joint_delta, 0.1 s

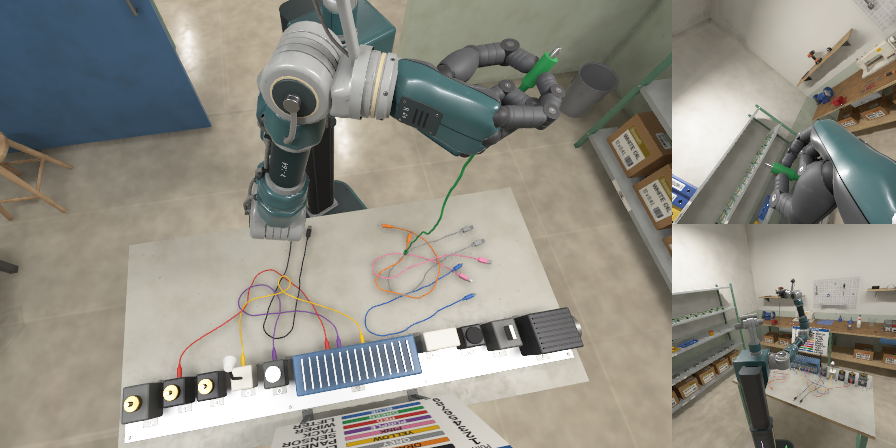R joints 99 32 -18 87 75 -78 98, 522 -111 901, 18 98 2, 98 -18 0, 2, tips 18 34 106, 18 57 108, 6 45 63, -10 44 55, -22 42 51. Torso joints 807. Base. Camera 618 -411 1142, -31 23 -92, 57 82 1

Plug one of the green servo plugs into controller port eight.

R500500500500500500500498t500504498i501495498m500500500r500500500l500500500 B500500500
